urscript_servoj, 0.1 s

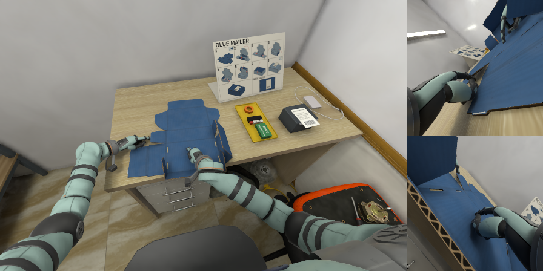R joints 17 15 -40 100 3 -68 64, 462 -60 -7, 25 5 -97, 96 15 25, 0, tips 27 66 79, 25 94 101, 4 34 53. L joints 37 14 5 47 99 -69 -70, 586 162 -15, 25 -40 -88, -48 74 -47, 0, tips 27 -66 79, 25 -92 102, 5 -33 54. Torso joints 261. Base. Head -12 47. Camera 121 -17 620, 59 -14 -80, -21 -98 2
servoj([0.2890, 0.2695, -0.7019, 1.7519, 0.0472, -1.1795, 1.1249]) # right
rq_move(255) # right
set_thumb([0.027, 0.066, 0.079]) # right
set_index([0.025, 0.094, 0.101]) # right
set_middle([0.004, 0.034, 0.053]) # right
servoj([0.6419, 0.2358, 0.0954, 0.8204, 1.7204, -1.2052, -1.2176]) # left
rq_move(255) # left
set_thumb([0.027, -0.066, 0.079]) # left
set_index([0.025, -0.092, 0.102]) # left
set_middle([0.005, -0.033, 0.054]) # left
set_torso([0.261])
set_base([0.000, 0.000, 0.0000])
set_head([-0.2088, 0.8193])

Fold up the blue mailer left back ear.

servoj([0.3077, 0.2654, -0.7064, 1.7133, 0.1112, -1.2082, 1.0960]) # right
set_thumb([0.027, 0.066, 0.080]) # right
set_index([0.024, 0.059, 0.105]) # right
servoj([0.6296, 0.2348, 0.0758, 0.8818, 1.6972, -1.1995, -1.1596]) # left
set_thumb([0.028, -0.066, 0.079]) # left
set_index([0.024, -0.092, 0.102]) # left
set_torso([0.260])
set_base([0.000, 0.000, -0.0001])
